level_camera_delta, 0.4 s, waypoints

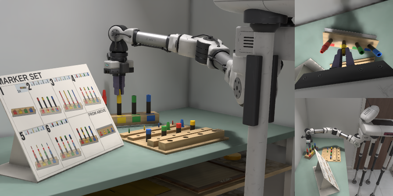R -108 294 1862, 0 100 -1, 76 1 65, 12. Base. Camera 429, 0 17 99, 100 -1 0

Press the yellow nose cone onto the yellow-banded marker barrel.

R500502501500500500515 B500500500
